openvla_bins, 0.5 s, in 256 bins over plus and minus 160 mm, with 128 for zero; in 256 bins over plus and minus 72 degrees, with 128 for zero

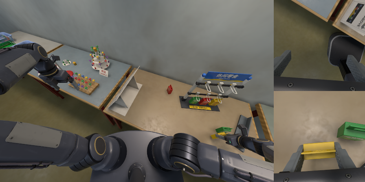R 625 327 674, -6 19 98, 99 -12 9, 55. L -410 -17 539, 0 58 81, 100 0 0, 110. Base. Head 0 54. Camera 830, 0 -58 -81

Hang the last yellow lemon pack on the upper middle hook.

111 37 109 128 135 137 122 128 128 128 128 128 128 255 128 128 128 128 128
